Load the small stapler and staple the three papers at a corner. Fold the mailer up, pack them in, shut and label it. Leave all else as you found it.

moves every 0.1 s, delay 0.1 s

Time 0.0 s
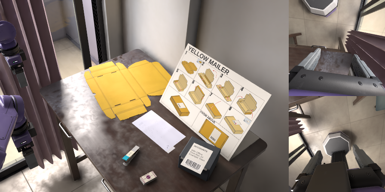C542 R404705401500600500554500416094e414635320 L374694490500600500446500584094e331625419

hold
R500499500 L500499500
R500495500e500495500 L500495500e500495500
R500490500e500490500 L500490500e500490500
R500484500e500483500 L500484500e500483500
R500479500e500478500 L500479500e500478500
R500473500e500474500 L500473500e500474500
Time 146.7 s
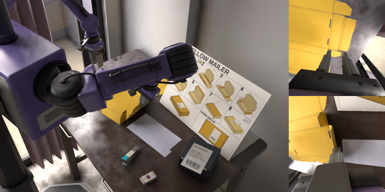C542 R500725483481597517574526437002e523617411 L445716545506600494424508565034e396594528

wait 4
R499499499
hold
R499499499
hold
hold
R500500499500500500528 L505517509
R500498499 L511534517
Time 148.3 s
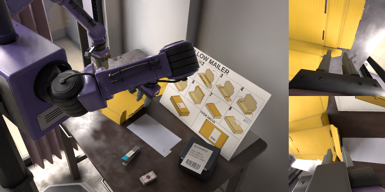C542 R500720482481597517573526437030e523613409 L450733553506600494425509565034e401611533

R479489516502469491514e494498521
R471498524502457488500e490502537
R468501528502452487514e487505543
R468501528501450488500e485505543
R467502527501450489514e483509543
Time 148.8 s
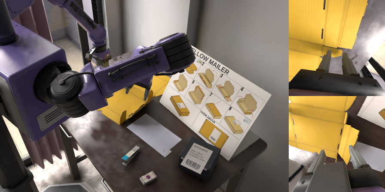C542 R492715488486598512595517474073e521612417 L451734553507600494425509565034e402613533

R470508525500450490500e483513540
R473516522499450491503e481518540
R481526516498450491500e484524533
R488534510497452492500e487529526
R495540504497461494500
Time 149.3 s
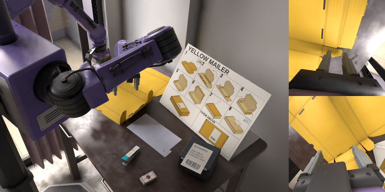C542 R480719499495600504590503544090e514618434 L451734553507600494425509565034e402613533

R499542501498472496500
R500538499499485498500
R500532499
R500524500
R501520500
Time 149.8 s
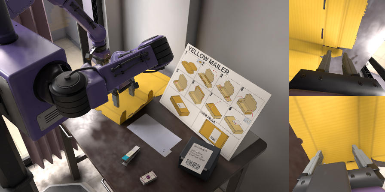C542 R479735499500600499566501575090e510629441 L451734553507600494425509565034e402613533

R500515500501500500500
R500512499e499511501
R500511499
hold
hold
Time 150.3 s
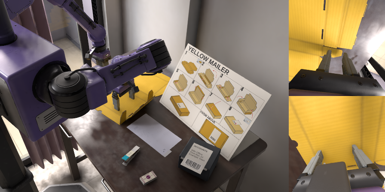C542 R479739500500600500566500575090e509633441 L451734553507600495425509565034e402613533

hold
hold
hold
L502501503
hold
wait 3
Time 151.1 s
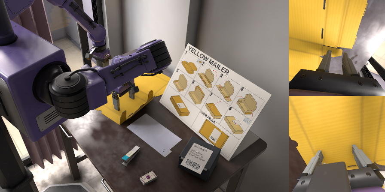C542 R479739500500600500566500575090e509633441 L451734553507600495425509565034e402613533

L501509501
L501517501
L501520501499500501500
L501516501
L503509500
L504504499
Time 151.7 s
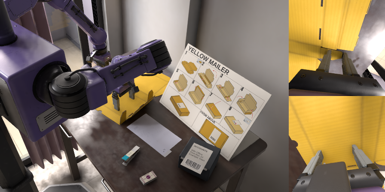C542 R479739500500600500566500575090e509633441 L451739553506600494424509565034e403618533

L505503498
L506502497
L505498497
L506491497
L508483495
